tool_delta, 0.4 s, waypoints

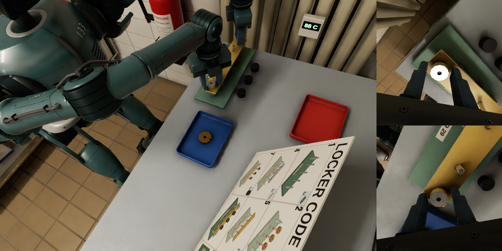R -9 577 481, 0 100 0, 95 0 30, 36. L 95 575 674, -1 100 0, 5 0 -100, 36. Base. Camera 655, -12 86 50, 99 14 0

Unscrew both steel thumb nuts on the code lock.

R500500500500500587500 L500500500500500588500 B500500500
